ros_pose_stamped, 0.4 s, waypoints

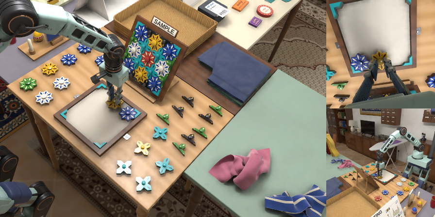R 551 -197 52, 0 0 -100, -11 99 0, 21. Base. Camera -37 -828 1142, 50 33 -80, 65 -75 9
pose: {position: {x: 0.5513, y: -0.1973, z: 0.0525}, orientation: {x: -0.054, y: 0.999, z: 0.000, w: 0.002}}
gripper: {position: 0.0207}
base: {forward: 0.0000, left: 0.0000, turn_left: 0.000}

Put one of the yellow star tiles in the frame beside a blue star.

pose: {position: {x: 0.5507, y: -0.1965, z: 0.0452}, orientation: {x: -0.049, y: 0.999, z: 0.000, w: 0.003}}
gripper: {position: 0.0130}
base: {forward: -0.0002, left: -0.0003, turn_left: 0.000}
